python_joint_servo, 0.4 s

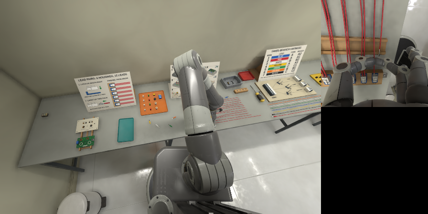R joints -11 70 -39 111 66 40 77, 458 -197 32, -8 -3 -100, -98 -19 8, 0, tips 0 -10 159, 30 95 176, 0 7 162, -30 95 176. Torso joints 912. Base. Camera 9 157 986, 53 0 -85, 1 -100 0
arm.servo_j([-0.190, 1.218, -0.679, 1.944, 1.158, 0.707, 1.342])
arm.gripper.move(0.000)
arm.move_thumb(0.000, -0.010, 0.159)
arm.move_index(0.030, 0.095, 0.176)
arm.move_middle(0.000, 0.007, 0.162)
arm.move_ring(-0.030, 0.095, 0.176)
torso.move(0.912)
base.move(0.000, 0.000, 0.000)

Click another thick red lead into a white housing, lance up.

arm.servo_j([-0.210, 1.211, -0.663, 1.970, 1.190, 0.684, 1.338])
arm.move_thumb(0.000, 0.007, 0.147)
arm.move_middle(0.000, -0.020, 0.141)
